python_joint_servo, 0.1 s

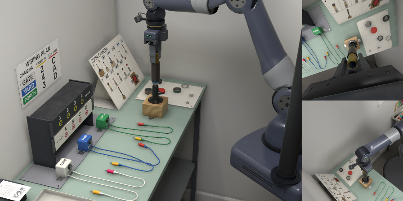R joints -20 39 58 0 84 170, 564 179 236, 0 0 -100, 50 -87 0, 38. Torso joints 406. Camera -671 1115 912, 70 -52 -49, -60 -80 0
arm.servo_j([-0.342, 0.674, 1.008, -0.003, 1.462, 2.959])
arm.gripper.move(0.038)
torso.move(0.406)

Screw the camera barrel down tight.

arm.servo_j([-0.342, 0.672, 1.013, -0.004, 1.459, 2.899])
